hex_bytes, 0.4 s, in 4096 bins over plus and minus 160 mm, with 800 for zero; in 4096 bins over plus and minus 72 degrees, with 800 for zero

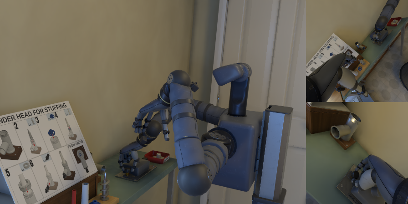R -71 625 1641, 1 100 0, -98 1 22, 14, tips 13 26 124, 16 66 125, 6 43 69, -9 40 62, -21 39 56. L 28 352 1277, 0 100 0, 71 0 -70, 96, tips 15 12 123, 21 -106 124, 4 -106 125, -13 -107 122, -28 -104 102. Base. Camera 669, 1 19 98, 100 -7 0

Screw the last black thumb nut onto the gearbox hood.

8047FF8087F87F9486FFF81C86C7F48007BD7F78017FF81E7F480B82E7FC800827800800800800800800000800800800800800800800800800800800800800800800800800800
